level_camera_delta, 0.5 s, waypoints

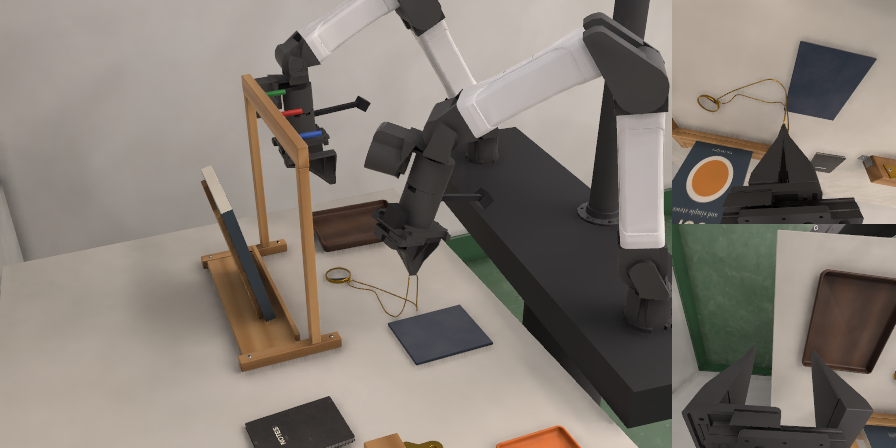R -50 671 1419, 3 100 5, 30 4 -95, 75. L 92 656 1017, -32 94 -8, 57 13 -81, 0. Camera 753, -2 49 87, 100 5 0

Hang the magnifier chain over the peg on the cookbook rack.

L424368594521476554500
